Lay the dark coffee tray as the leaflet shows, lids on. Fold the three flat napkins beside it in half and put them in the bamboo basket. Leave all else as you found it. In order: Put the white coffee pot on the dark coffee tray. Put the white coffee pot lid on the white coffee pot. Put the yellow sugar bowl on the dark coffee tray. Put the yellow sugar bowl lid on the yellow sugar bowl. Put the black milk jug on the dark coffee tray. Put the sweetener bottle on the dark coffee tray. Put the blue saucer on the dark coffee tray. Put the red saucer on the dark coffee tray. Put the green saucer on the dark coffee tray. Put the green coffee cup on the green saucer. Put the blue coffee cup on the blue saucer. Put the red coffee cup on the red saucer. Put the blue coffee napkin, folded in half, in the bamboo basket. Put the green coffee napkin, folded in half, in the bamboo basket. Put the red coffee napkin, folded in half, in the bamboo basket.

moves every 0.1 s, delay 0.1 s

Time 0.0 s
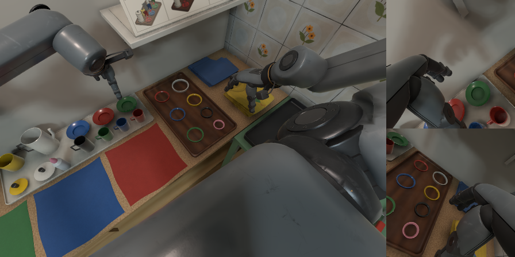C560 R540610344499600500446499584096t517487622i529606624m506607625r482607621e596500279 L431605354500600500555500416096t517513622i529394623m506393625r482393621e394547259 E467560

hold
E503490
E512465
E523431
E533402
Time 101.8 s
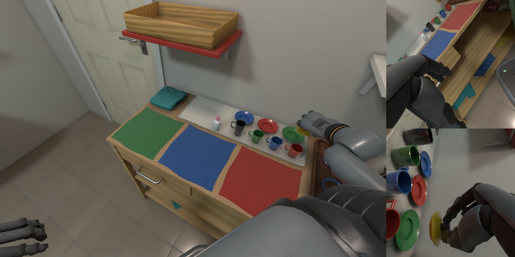C548 R609616357544569557435480574003t517534623i525560624m506545564r486542556e609575225 L408606255500600500421500439096t517513622i529394623m506393625r482393621e404592166 E472548

R530500477500498500500e485506480
R529500475500497500500e484509482
R528500473e483510483
R528501470500498500500e479518485
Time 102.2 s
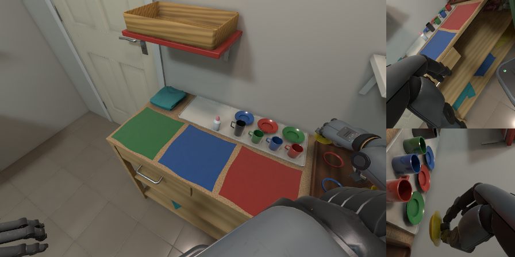C548 R623616348542569559432480571003t517534623i525560624m506545564r486542556e604574216 L408606255500600500421500439096t517513622i529394623m506393625r482393621e404592166 E472548

R527502468e472529487
R525503466500501500500e468534491
R523505464500503500500e467533494
R522506463499503500500e473522494
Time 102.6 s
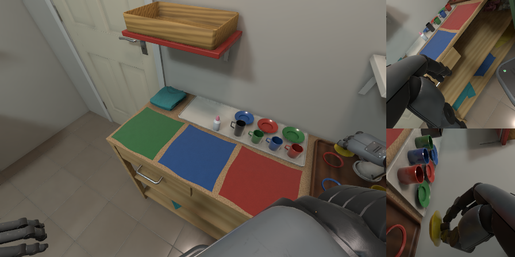C548 R635617334542569560432480570003t517534623i525560624m506545564r486542556e592585210 L408606255500600500421500439096t517513622i529394623m506393625r482393621e404592166 E472548

R521506463499504500500e477517496
R521505463500504500500e480511495
R521506464500504500500e484507495
R520506466500504500500e485509499
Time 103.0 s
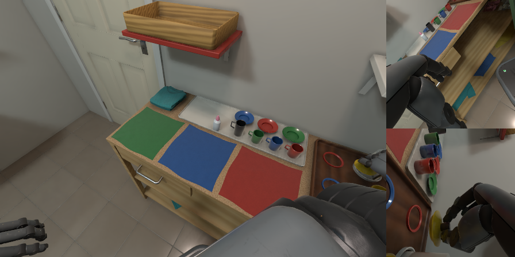C548 R646620316545569557436480575003t517534623i525560624m506545564r486542556e580594207 L408606255500600500421500439096t517513622i529394623m506393625r482393621e404592166 E472548

R517509472500505501500e487510501
R514511479500506501500
R511510487499506500500
R508508491499504500500
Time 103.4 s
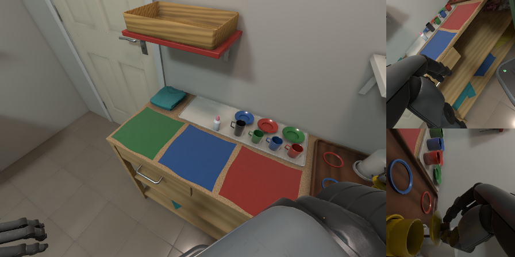C548 R653624304549569553442479579003t517534623i525560624m506545564r486542556e575596207 L408606255500600500421500439096t517513622i529394623m506393625r482393621e404592166 E472548

R504504496500502500500
R501501499
hold
hold
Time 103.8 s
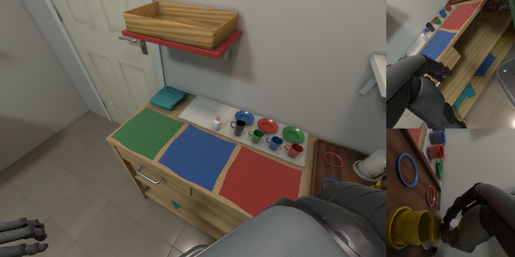C548 R654625303550569552445480581003t517534623i525560624m506545564r486542556e575597207 L408606255500600500421500439096t517513622i529394623m506393625r482393621e404592166 E472548

hold
R500500499
R500501499501500501500
R500503499502500502500
R500504499502500502500
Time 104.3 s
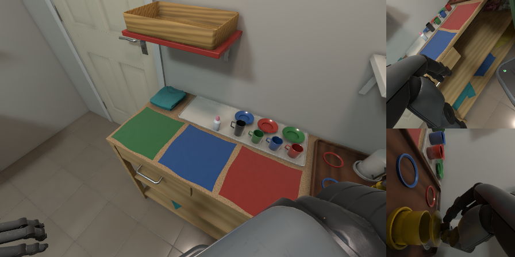C548 R654626303549569553445478580003t517534623i525560624m506545564r486542556e574597207 L408606255500600500421500439096t517513622i529394623m506393625r482393621e404592166 E472548

R500505499501500502500t504511497i499488496
R499506499501500502500
R499506499
R500506500
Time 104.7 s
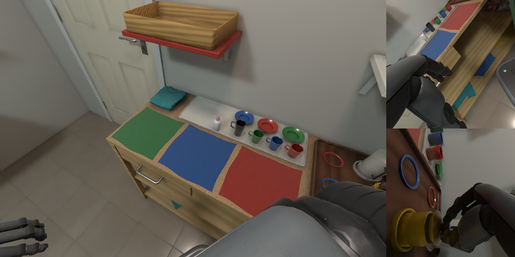C548 R654628302548569554446475580003t517533623i525560624m506545564r486542556e574598208 L408606255500600500421500439096t517513622i529394623m506393625r482393621e404592166 E472548

R500505500
R500505500
R500505500
R500504500
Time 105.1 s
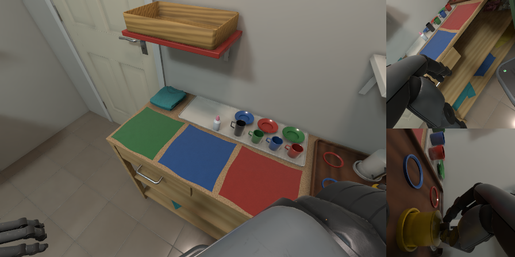C548 R654630302548569554445475580003t517533623i525560624m506545564r486542556e574599209 L408606255500600500421500439096t517513622i529394623m506393625r482393621e404592166 E472548

hold
R500500500
hold
hold
hold
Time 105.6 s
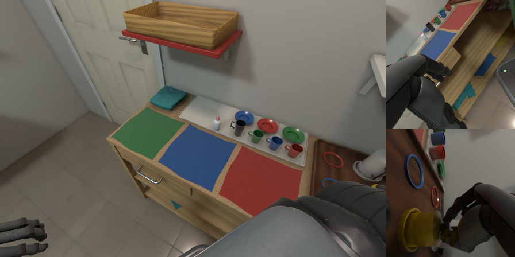C548 R654630302548569554445475580003t517533623i525560624m506545564r486542556e574599209 L408606255500600500421500439096t517513622i529394623m506393625r482393621e404592166 E472548

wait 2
Rt504492501i500503500m500500503
Rt503488502
Rt504488502
Rt504488501i500503500m500500503
Rt504488501i500503500m500500503
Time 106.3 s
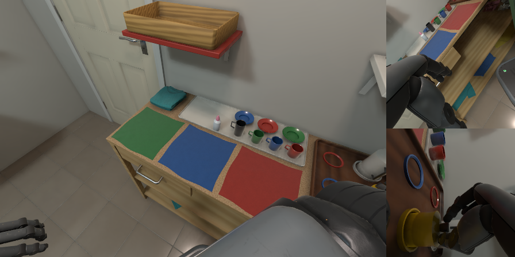C548 R654630302548569554445475580013t518524625i525563624m506545566r486542556e574599209 L408606255500600500421500439096t517513622i529394623m506393625r482393621e404592166 E472548

Rt504488500m500500503
Rt504488500i500503500m500500503
Rt503491499i500504500m500500503
Rt503491499m500500503
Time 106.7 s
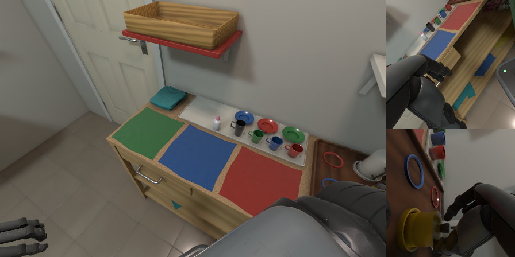C548 R654630302548569554445476580025t520514625i525565624m506545570r486542556e574599209 L408606255500600500421500439096t517513622i529394623m506393625r482393621e404592166 E472548

Rt502493498i500504500m500501503
Rt501496499i501505501m500501503
Rt500501499m500501503
Rt499504499i501505500m500501503
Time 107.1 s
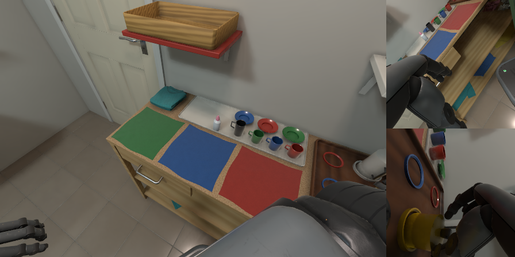C548 R654630302548569554445476580037t521505623i526572625m506546574r486542556e574599209 L408606255500600500421500439096t517513622i529394623m506393625r482393621e404592166 E472548

Rt498509500m500501503
Rt499510500i501503500m500501503
Rt500504501i501505500m500501503
R500499500t501498501i501507500m500502505
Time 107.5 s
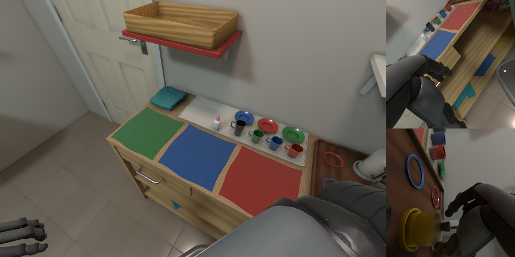C548 R654631302548570554445475580030t519515623i526576625m506547578r486542556e573599209 L408606255500600500421500439096t517513622i529394623m506393625r482393621e404592166 E472548

R500496500t501495501i501507500m500502505
R501491499m500502505
R501484499m500503505
R500480500t500499500m500503505
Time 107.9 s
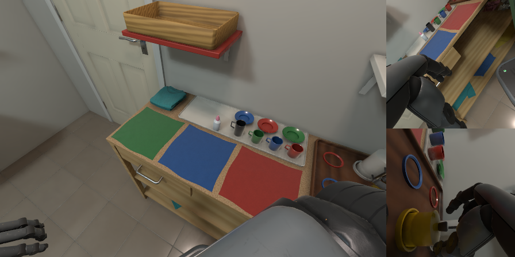C548 R654629302548570554446475580038t520511624i527583625m506549583r486542556e574598208 L408606255500600500421500439096t517513622i529394623m506393625r482393621e404592166 E472548

R492485508501496499500t500499500m500503505
R483493517501491499500m500503505
R477501524501488499500m500504505
R475504527501487499500m500504505
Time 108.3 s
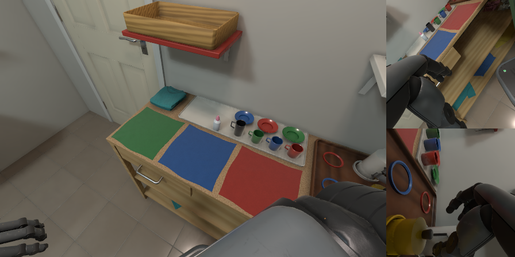C548 R649623307544569558439475575042t520510624i527583625m506553590r486542556e576598209 L408606255500600500421500439096t517513622i529394623m506393625r482393621e404592166 E472548

R474506527501486499500m500504505
R474506526501486499500m500504504
R474506527501486499500m500505504
R474506527501486499500m500505504
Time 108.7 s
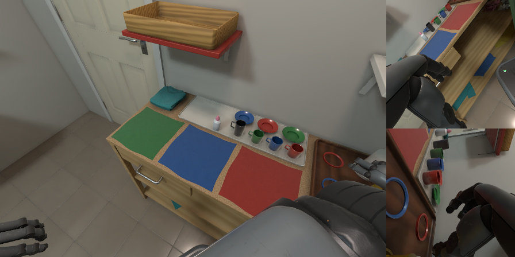C548 R639625317534567566426476562044t520510624i527583625m506557596r486542556e578600212 L408606255500600500421500439096t517513622i529394623m506393625r482393621e404592166 E472548

R472506525500486499500m500505504e511502511
R471504523500487500500m500505504e511501510
R469502521499487501500m500504503
R467501519498487502500m500503503
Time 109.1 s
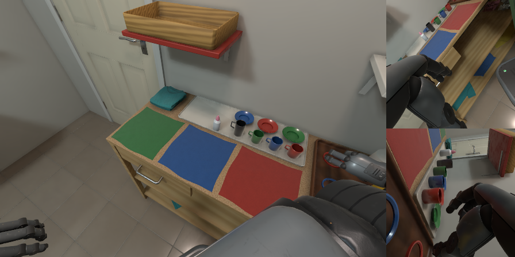C548 R626627328520566572414476546047t520510624i527583625m506564601r486542556e582601217 L408606255500600500421500439096t517513622i529394623m506393625r482393621e404592166 E472548

R466500516497487503500m500502503
R465499513496488504500
R464498510495488504500m500501502
R464496508494488505500m500501502
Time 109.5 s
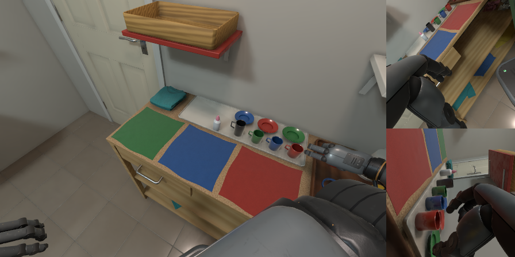C548 R611627335504570571408475530049t520510624i527583625m506567604r486542556e586602221 L408606255500600500421500439096t517513622i529394623m506393625r482393621e404592166 E472548

R464496508494488506500m500501502
R463496508494488506500m500501502
R463496508494488505500m500501502
R463496509494488504500m500501502
